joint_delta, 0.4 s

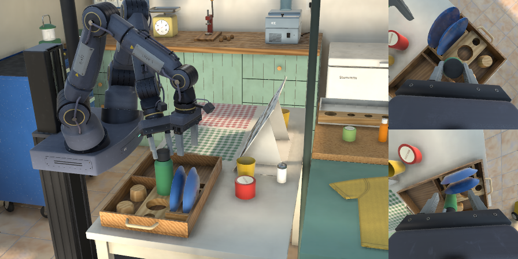R joints -27 31 -40 93 -1 59 7, 482 -262 236, 0 0 -100, -26 -97 0, 72. L joints -58 51 -7 101 -27 17 27, 379 -211 178, 31 -37 -88, -76 -64 0, 45. Torso joints 590. Base. Camera 894 -1523 844, -27 88 -38, 96 28 -4

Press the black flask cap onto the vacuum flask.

R500500500498500502500500 L498512494502499485504490 B500500500
